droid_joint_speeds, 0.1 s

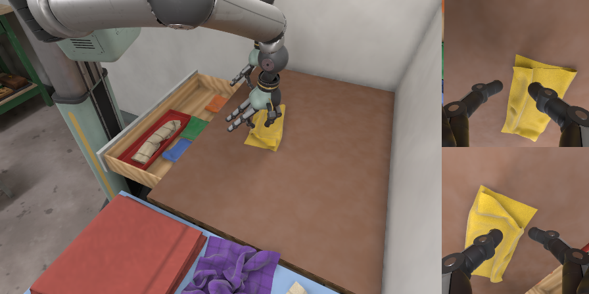R joints 105 25 -122 93 -59 16 -37, 547 -126 895, -5 9 -99, -96 -27 3, 30, tips 0 -25 145, 23 103 129, 0 23 146, -23 100 131. L joints 97 31 -113 97 -62 7 -27, 539 121 881, 0 -15 -99, 100 -6 1, 30, tips 0 25 145, 23 -101 131, 0 -23 146, -23 -103 129. Torso joints 741. Base. Camera 509 -786 1429, -10 71 -70, 99 12 -2

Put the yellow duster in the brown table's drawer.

[0.04, 0.02, -0.03, -0.08, 0.03, 0.07, -0.24, 0.76, 0.000, 0.000, 0.000, 0.000, 0.000, 0.000, 0.000, 0.000, 0.000, 0.000, 0.000, 0.000, 0.02, 0.02, 0.09, 0.07, -0.08, -0.04, 0.36, 0.76, 0.000, 0.000, 0.000, 0.000, 0.000, 0.000, 0.000, 0.000, 0.000, 0.000, 0.000, 0.000, 0.000, 0.000, 0.000, 0.00]
